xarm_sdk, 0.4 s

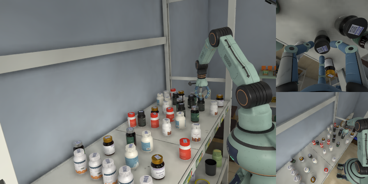R 114 -521 107, 0 1 -100, -34 -94 0, 50, tips 0 -33 146, 29 17 147, -29 17 146. Base. Camera 429 973 601, 11 -96 -27, -99 -9 -8
arm.set_servo_cartesian([114.4, -521.3, 107.2, -179.8, 0.3, -20.1])
arm.set_gripper_position(301)
arm.move_thumb(0.0, -32.7, 146.4)
arm.move_index(28.6, 16.6, 146.6)
arm.move_middle(-29.3, 16.7, 146.1)
base.move(0.0, 0.0, 0.0)

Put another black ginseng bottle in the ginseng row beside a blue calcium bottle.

arm.set_servo_cartesian([114.4, -520.9, 98.6, -179.8, 0.3, -20.1])
arm.set_gripper_position(146)
arm.move_thumb(0.0, -13.8, 140.3)
arm.move_index(5.4, 3.0, 136.6)
arm.move_middle(-6.5, 3.7, 137.0)
